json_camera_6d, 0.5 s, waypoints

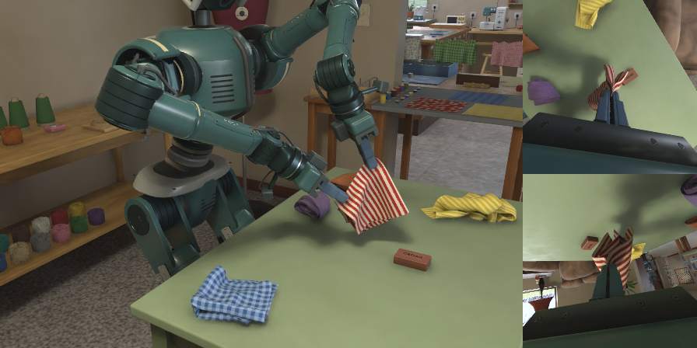R 167 46 1057, 79 49 37, -20 -36 91, 2. L 228 -26 1052, 41 82 41, 20 35 -91, 4. Base. Camera 1362, -2 -94 -35
{"right": {"position": [0.167, 0.046, 1.057], "rotation": [-0.578, 0.794, 0.186, -0.202, -0.360, 0.911], "gripper": 0.002}, "left": {"position": [0.228, -0.026, 1.052], "rotation": [0.888, -0.459, 0.021, 0.203, 0.351, -0.914], "gripper": 0.004}, "base": [0.000, 0.000, 0.000]}

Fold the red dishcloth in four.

{"right": {"position": [0.143, 0.067, 1.009], "rotation": [-0.656, 0.741, 0.144, -0.201, -0.355, 0.913], "gripper": 0.000}, "left": {"position": [0.221, 0.008, 1.015], "rotation": [0.924, -0.378, 0.064, 0.204, 0.344, -0.916], "gripper": 0.000}, "base": [0.000, 0.000, 0.000]}
